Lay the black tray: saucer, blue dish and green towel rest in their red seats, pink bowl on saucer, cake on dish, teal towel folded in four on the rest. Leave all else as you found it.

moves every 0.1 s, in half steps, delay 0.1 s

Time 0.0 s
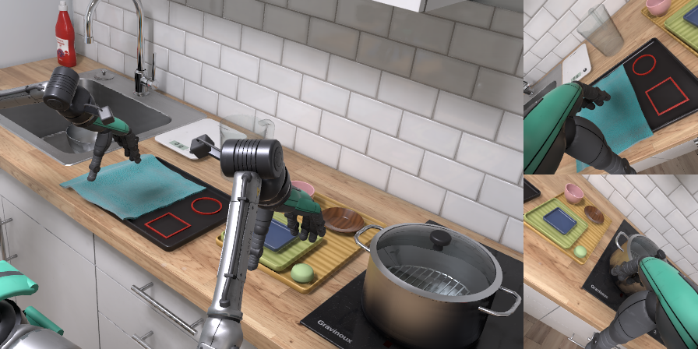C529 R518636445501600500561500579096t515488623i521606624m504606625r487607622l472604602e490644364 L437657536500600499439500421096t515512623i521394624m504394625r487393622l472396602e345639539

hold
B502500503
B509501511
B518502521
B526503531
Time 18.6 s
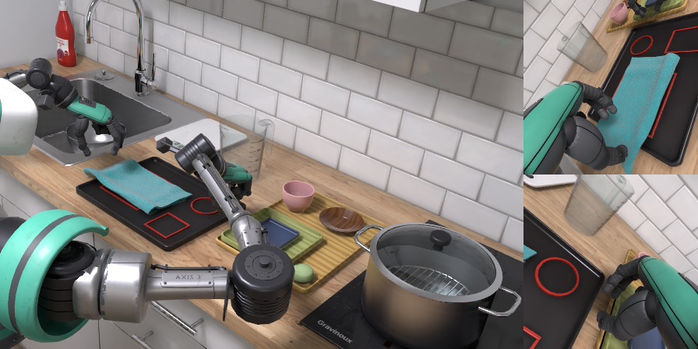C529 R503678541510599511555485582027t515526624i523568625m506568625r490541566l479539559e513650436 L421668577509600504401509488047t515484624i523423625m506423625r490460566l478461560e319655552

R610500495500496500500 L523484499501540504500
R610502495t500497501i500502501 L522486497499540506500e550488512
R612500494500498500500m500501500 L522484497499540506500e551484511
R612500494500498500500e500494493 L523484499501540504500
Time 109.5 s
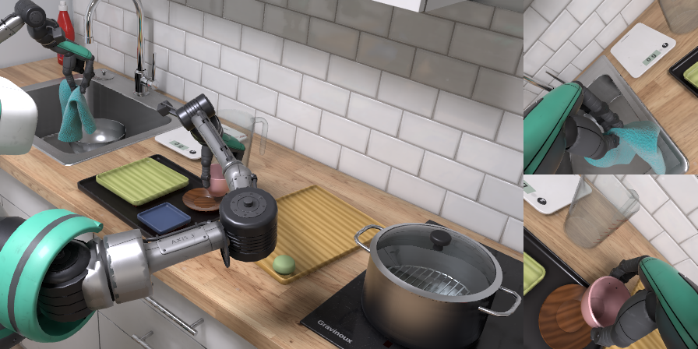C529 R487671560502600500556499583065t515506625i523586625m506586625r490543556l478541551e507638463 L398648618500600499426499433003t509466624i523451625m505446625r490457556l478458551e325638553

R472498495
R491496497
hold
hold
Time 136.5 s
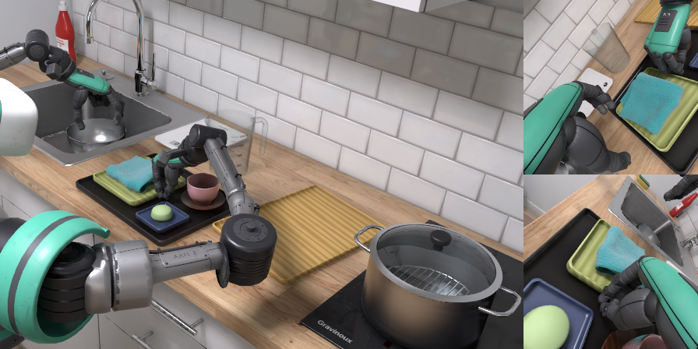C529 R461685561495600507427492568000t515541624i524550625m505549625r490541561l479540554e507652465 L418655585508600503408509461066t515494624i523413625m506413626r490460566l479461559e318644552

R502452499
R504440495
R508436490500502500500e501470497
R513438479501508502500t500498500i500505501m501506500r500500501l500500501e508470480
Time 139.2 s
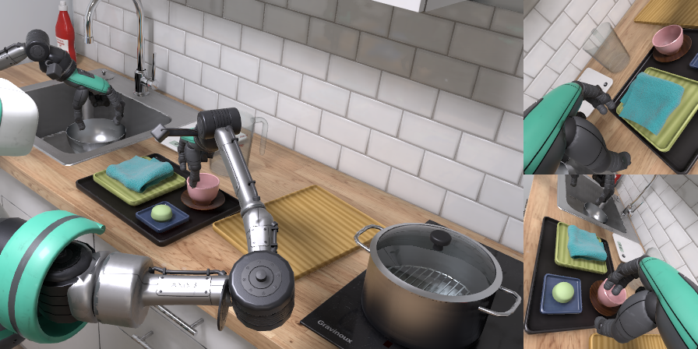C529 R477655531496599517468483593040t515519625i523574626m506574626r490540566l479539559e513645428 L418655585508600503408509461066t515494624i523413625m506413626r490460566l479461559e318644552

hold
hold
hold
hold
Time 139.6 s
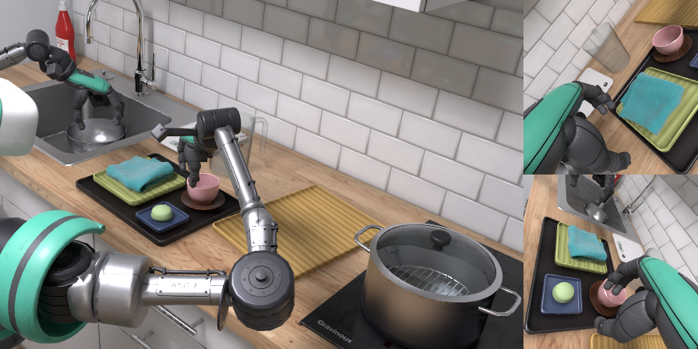C529 R477655531496599517468483593040t515519625i523574626m506574626r490540566l479539559e513645428 L418655585508600503408509461066t515494624i523413625m506413626r490460566l479461559e318644552

hold
hold
hold
hold
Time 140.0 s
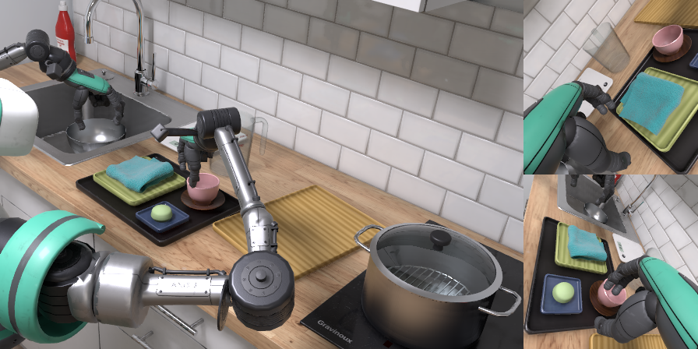C529 R477655531496599517468483593040t515519625i523574626m506574626r490540566l479539559e513645428 L418655585508600503408509461066t515494624i523413625m506413626r490460566l479461559e318644552

done
